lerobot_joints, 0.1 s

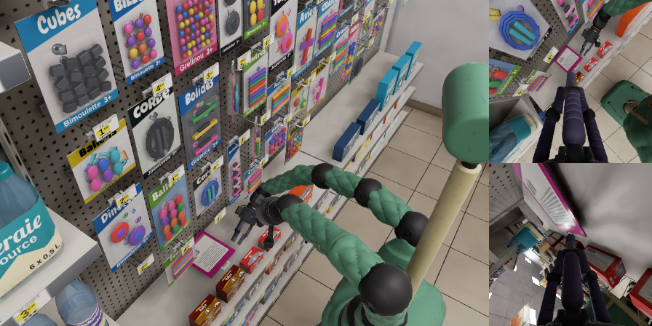R joints 14 80 9 48 43 62 -41, 655 -40 65, 0 85 -52, 0 -52 -85, 28. L joints -19 -12 5 127 -24 28 6, 455 104 520, 58 -28 -76, -43 -91 0, 24. Torso joints 115. Camera -15 834 1557, 42 -59 -69, -81 -58 0
{"right_j1.pos": 13.7, "right_j2.pos": 79.8, "right_j3.pos": 8.5, "right_j4.pos": 47.5, "right_j5.pos": 43.0, "right_j6.pos": 62.4, "right_j7.pos": -40.7, "right_grip.pos": 27, "left_j1.pos": -19.1, "left_j2.pos": -12.1, "left_j3.pos": 5.1, "left_j4.pos": 126.8, "left_j5.pos": -24.3, "left_j6.pos": 28.0, "left_j7.pos": 5.7, "left_grip.pos": 24, "t1.pos": 114.9}

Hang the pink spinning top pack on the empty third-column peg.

{"right_j1.pos": 13.5, "right_j2.pos": 80.4, "right_j3.pos": 8.1, "right_j4.pos": 46.9, "right_j5.pos": 42.5, "right_j6.pos": 62.3, "right_j7.pos": -39.8, "right_grip.pos": 27, "left_j1.pos": -19.0, "left_j2.pos": -12.0, "left_j3.pos": 5.1, "left_j4.pos": 126.8, "left_j5.pos": -24.2, "left_j6.pos": 27.9, "left_j7.pos": 5.6, "left_grip.pos": 24, "t1.pos": 115.0}
